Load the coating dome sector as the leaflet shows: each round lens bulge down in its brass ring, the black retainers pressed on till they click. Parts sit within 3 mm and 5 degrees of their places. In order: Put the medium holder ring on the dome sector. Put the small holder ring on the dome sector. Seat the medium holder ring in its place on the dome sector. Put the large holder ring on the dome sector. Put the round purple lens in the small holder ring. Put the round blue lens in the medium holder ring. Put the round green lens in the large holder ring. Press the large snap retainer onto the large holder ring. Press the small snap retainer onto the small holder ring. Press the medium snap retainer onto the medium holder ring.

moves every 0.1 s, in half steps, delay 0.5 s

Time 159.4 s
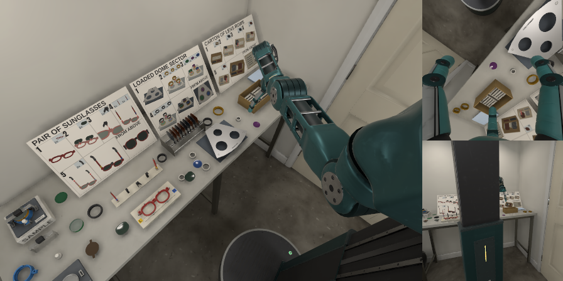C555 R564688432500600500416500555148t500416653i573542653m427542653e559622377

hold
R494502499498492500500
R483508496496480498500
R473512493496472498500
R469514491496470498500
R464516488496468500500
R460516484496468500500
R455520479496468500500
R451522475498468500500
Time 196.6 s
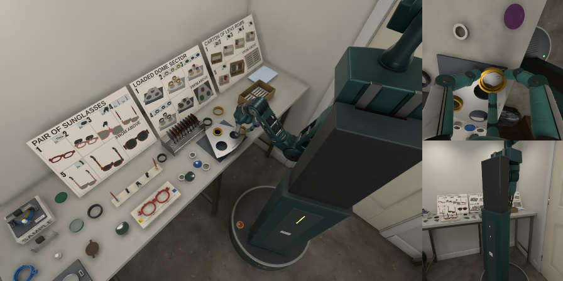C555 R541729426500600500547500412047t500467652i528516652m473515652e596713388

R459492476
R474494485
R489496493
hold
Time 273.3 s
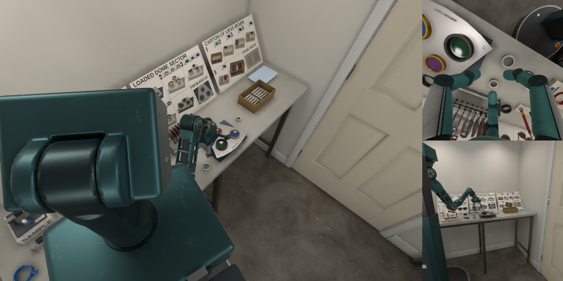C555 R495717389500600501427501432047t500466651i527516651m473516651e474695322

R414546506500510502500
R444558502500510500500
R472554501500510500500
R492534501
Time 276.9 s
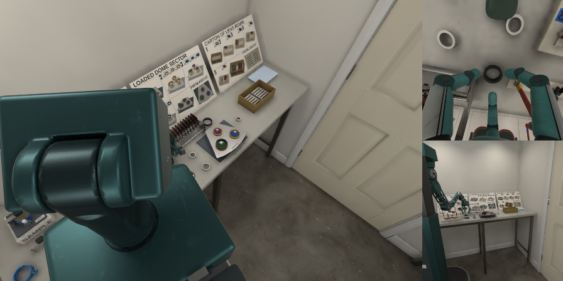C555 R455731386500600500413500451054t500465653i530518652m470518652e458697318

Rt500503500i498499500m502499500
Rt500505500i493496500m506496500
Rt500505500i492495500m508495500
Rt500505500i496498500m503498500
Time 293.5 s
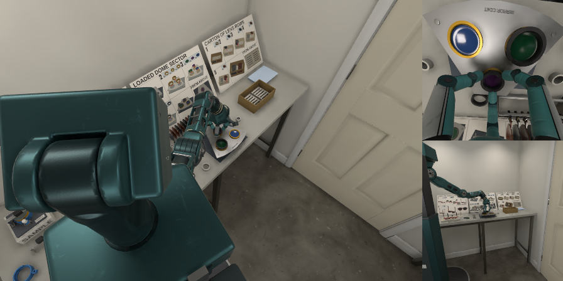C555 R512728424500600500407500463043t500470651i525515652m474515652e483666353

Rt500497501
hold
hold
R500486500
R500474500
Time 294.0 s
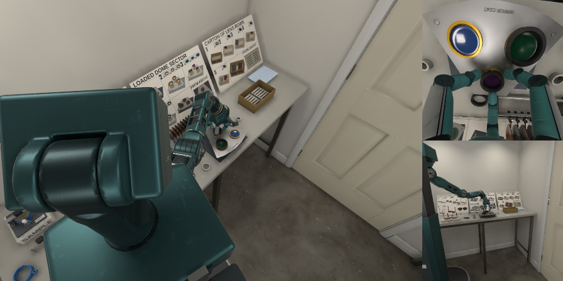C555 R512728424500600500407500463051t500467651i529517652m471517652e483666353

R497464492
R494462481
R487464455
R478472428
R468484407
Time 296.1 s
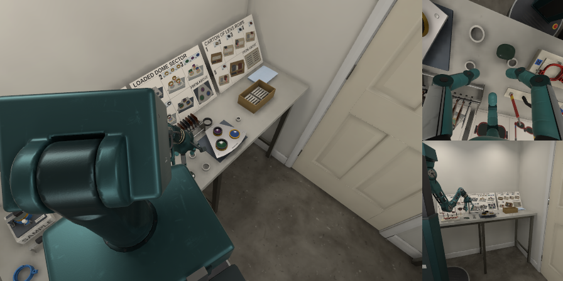C555 R474717379500600500418500442057t500464652i532518652m468518652e465699316

B500500469
R502500502 B500500458
B500500447
R502500500 B500500438
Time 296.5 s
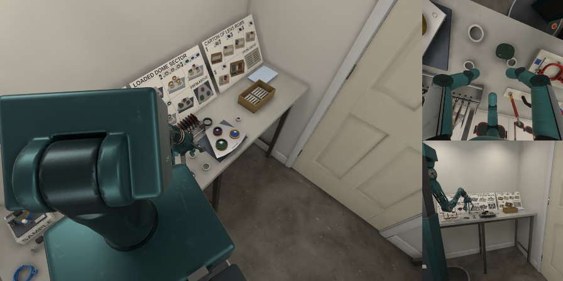C555 R474717379499600500418500442057t500464652i532518652m468518652e465699316

R502500500 B500500430
B500500424
R502500500 B500500420
B500500418
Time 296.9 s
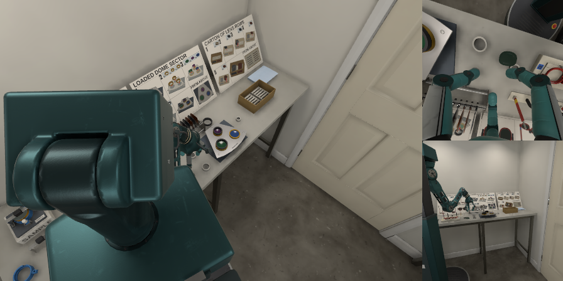C555 R483717379500600500414500449057t500464652i532518652m468518652e469699317

B500500418
B500500420
B500500425
B500500431
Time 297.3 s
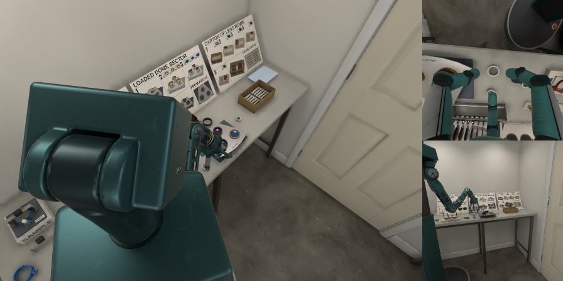C555 R505717376500600500406500466057t500464652i532518652m468518652e480699318

B500500439
B500500448
R498500500 B500500459
B500500471
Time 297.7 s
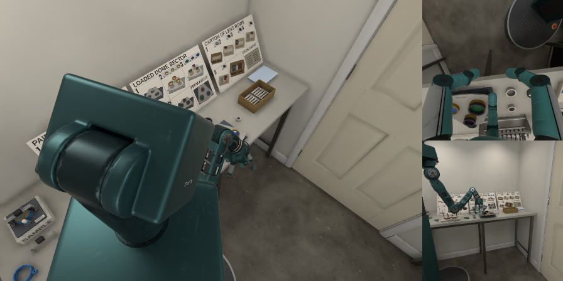C555 R530717367499600500401499489057t500464652i532518652m468518652e492699316

B500500484
R496500502 B503500494
B513500500
R498500502 B529500501
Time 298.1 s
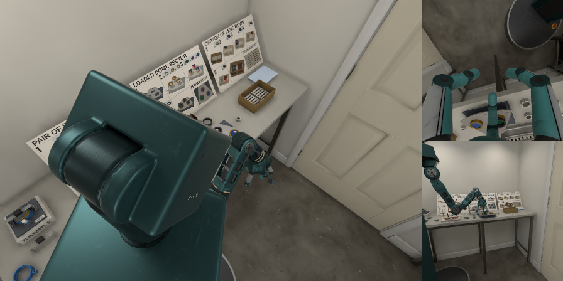C555 R548717356499600500400499507057t500464652i532518652m468518652e501699313

B543500501
B554500501
B559500501
B558500501
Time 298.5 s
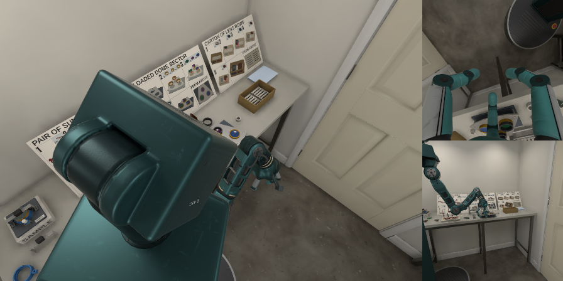C555 R553717352500600501401499513057t500464652i532518652m468518652e504699312

B552500501
B541500501
B526500500
hold
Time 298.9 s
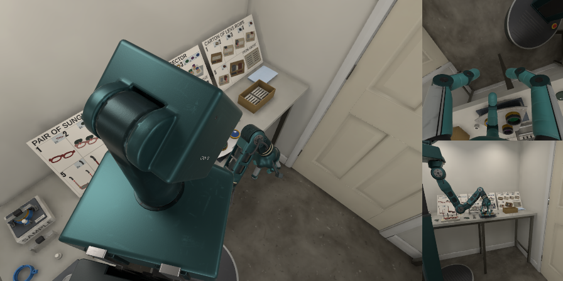C555 R555717368500600501401500513057t500464652i532518652m468518652e507699327

hold
hold
hold
hold
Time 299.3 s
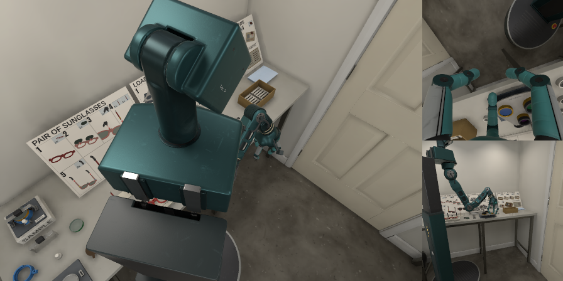C555 R560718390500600500401500512057t500464652i532518652m468518652e511699348

hold
hold
hold
R485498512500494500500
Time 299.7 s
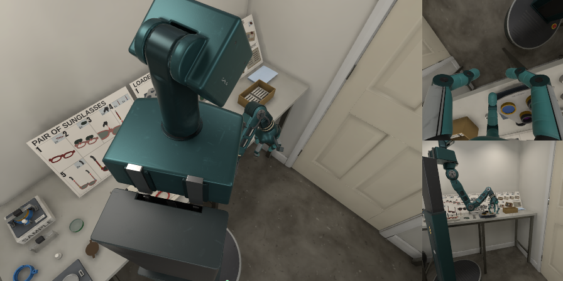C555 R560717391500600500401500512057t500464652i532518652m468518652e511699351

R470500534500490500500t500499500
R452500558500482500500
R438500573500478500500
R429498582500476500500
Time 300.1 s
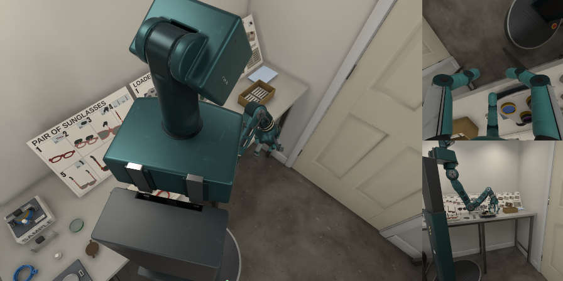C555 R560718392500600500401500512057t500464652i532518652m468518652e511699351

R425498585502476500500t500499500i501501500m499501500
R423498585502478500500
R423500587502480502500
R425500587500480502500
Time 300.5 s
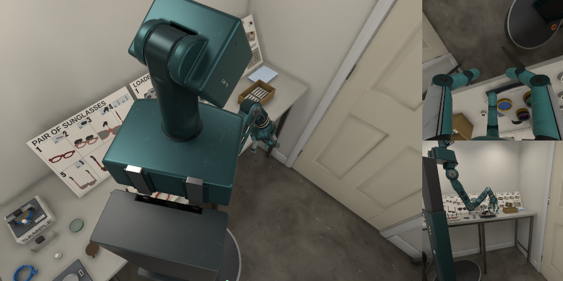C555 R555717398500600500400500505057t500463652i532518652m468518652e509698353

R425500587500482500500
R425498587502484500500
R423500587502484502500
R423504587502486502500
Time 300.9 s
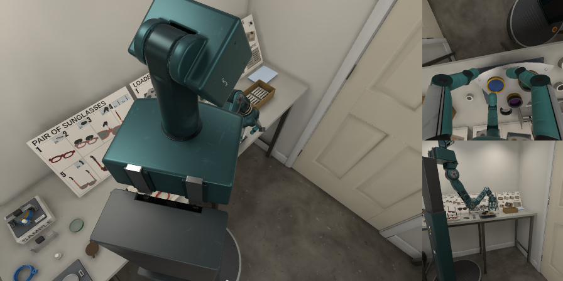C555 R540717415500600500401500489059t500462652i533519652m468519652e504696361

R425512585502488500500
R430526580502488500500
R438540573502490500500
R455550551502494502500
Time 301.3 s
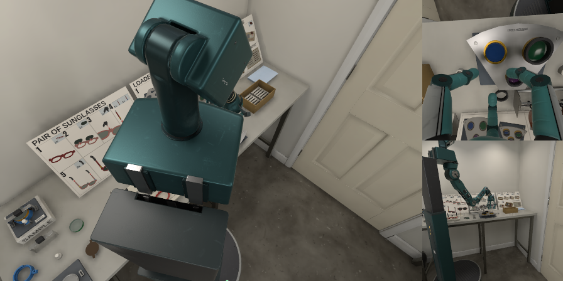C555 R522717435500600500403500474059t500462652i533519652m467519652e497689374

R475550527
R493534509
R500512502502500500500
hold
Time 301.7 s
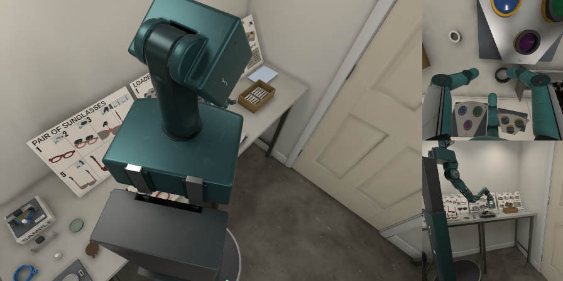C555 R509720450500600500406500467059t500462652i533519652m467519652e492682382

hold
R498512500500498500500
R494522501500496500500
R494528501500494500500
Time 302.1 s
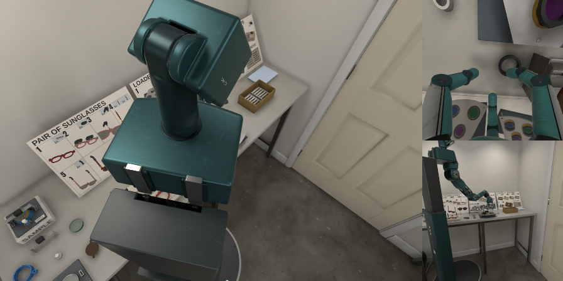C555 R502729458499600500407500464059t500462652i533519652m467519652e489679386

R494528501
R498528500500498500500
R500526502
R505516509
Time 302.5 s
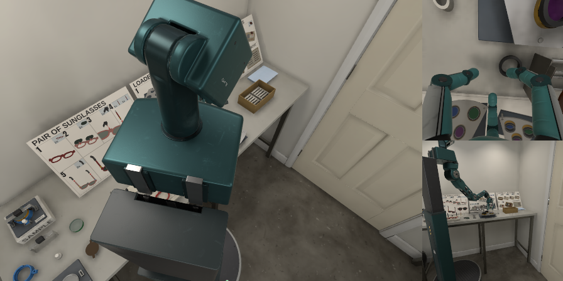C555 R502730458500600501407500464059t500462652i533519652m467519652e489679385

R508504519
R513500523
R513500523
R513500523
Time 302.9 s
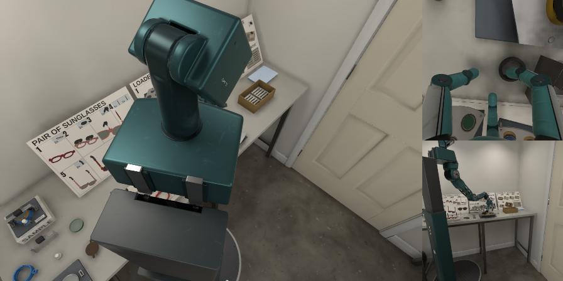C555 R501736458500600501408500461059t500462652i533519652m467519652e488679385

R510494521
R507478511
R500462498
R495466476
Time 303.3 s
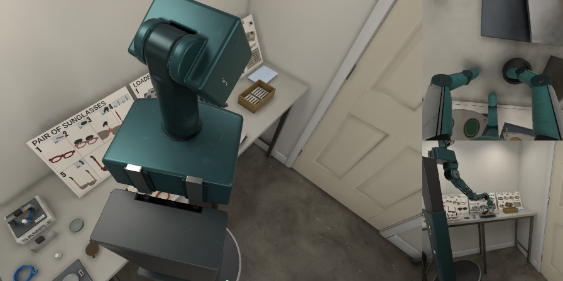C555 R502738461500600500408500461059t500462652i533519652m467519652e489676388

R491480457
R490490445
R488492445
R492496465
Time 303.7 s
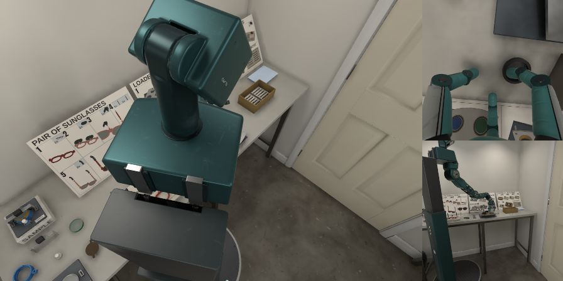C555 R505736465500600500408500461059t500462652i533519652m467519652e490671392

R498500486
hold
hold
R498516496
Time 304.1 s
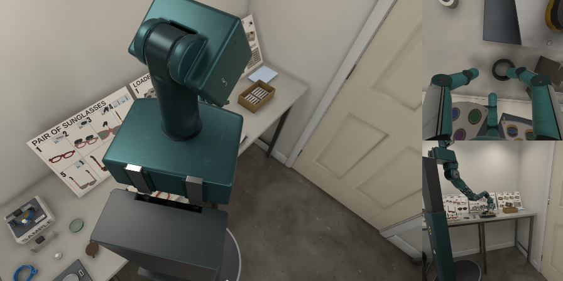C555 R503731458500600501408500461059t500462652i533519652m467519652e489680385

R497530492
R497540492
R500536498500498500500
R500522500
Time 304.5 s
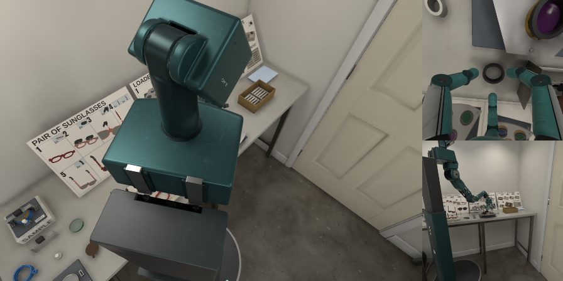C555 R502731453500600501408500461059t500462652i533519652m467519652e489683381

R500508502500500500500
hold
Rt500505500i495497500m504498500
Rt500510500i491495500m508495500
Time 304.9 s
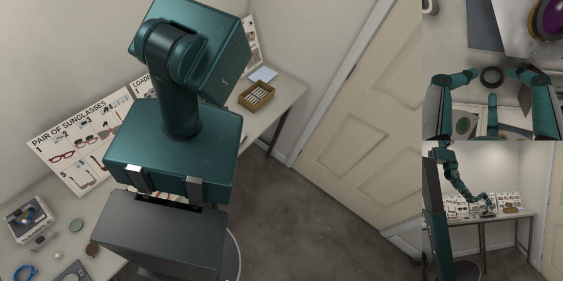C555 R502736452500600500408500461059t500462652i533519652m467519652e489685379

Rt500508498i489494497m510494497
Rt500520493i474485488m526485489
Rt500530485i462478476m538478476
Rt500532483i461477473m539477473
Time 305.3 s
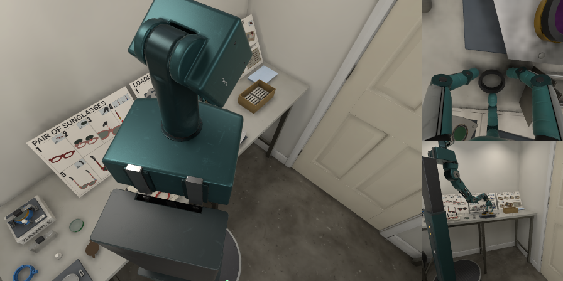C555 R502738452500600500408500460060t500462652i533519652m467519652e489685379

Rt500531484
hold
hold
R502480498
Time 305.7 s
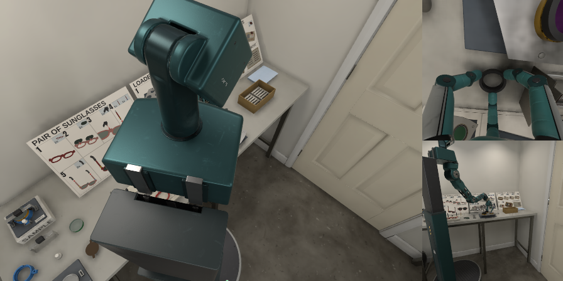C555 R502738452500600500408500460046t500469651i527516652m472516651e489685379

R504456496
R515432486
R529422471500498500500
R547428453500496500500
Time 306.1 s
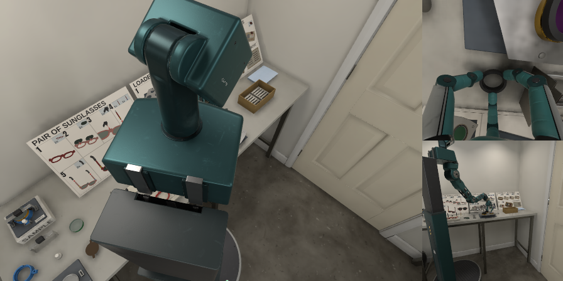C555 R502738452500600500408500460044t500471651i527515651m473516651e489685379

R561446437498494500500
R574470425498492500500
R582488420498490500500
R581502418
